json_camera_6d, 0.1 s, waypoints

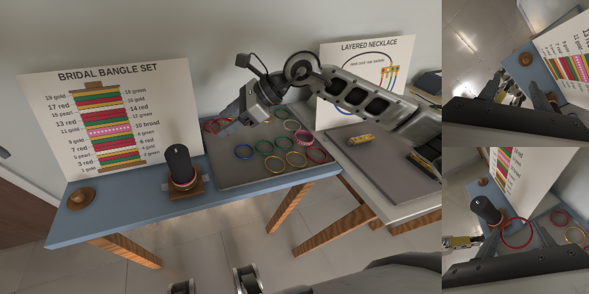R 7 -63 441, -71 42 57, 8 -74 66, 67. L -410 29 277, 0 66 75, 56 -62 55, 60. Base. Head -11 48. Camera 453, 0 -67 -75
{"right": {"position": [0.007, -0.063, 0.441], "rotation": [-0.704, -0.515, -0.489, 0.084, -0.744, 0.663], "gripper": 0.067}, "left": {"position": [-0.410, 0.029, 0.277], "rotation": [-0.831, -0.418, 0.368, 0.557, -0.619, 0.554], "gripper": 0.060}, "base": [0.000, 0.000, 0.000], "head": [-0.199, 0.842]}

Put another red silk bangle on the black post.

{"right": {"position": [-0.067, -0.031, 0.396], "rotation": [-0.706, -0.489, -0.512, 0.036, -0.746, 0.665], "gripper": 0.062}, "left": {"position": [-0.410, 0.029, 0.277], "rotation": [-0.831, -0.418, 0.368, 0.557, -0.620, 0.553], "gripper": 0.060}, "base": [0.000, 0.000, 0.000], "head": [-0.210, 0.839]}
